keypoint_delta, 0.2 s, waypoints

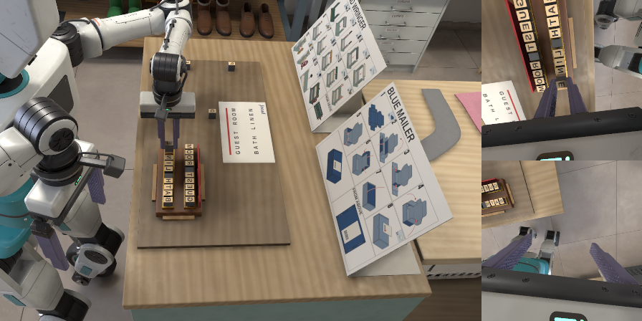R -211 716 420, 0 100 0, -25 0 -97, 128. L -100 917 811, 0 100 3, -100 0 -9, 21. Base. Camera 1893, 8 76 64, 100 -10 0

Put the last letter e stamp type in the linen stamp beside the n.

R500500500 L499501500505500500496500499 B500500500
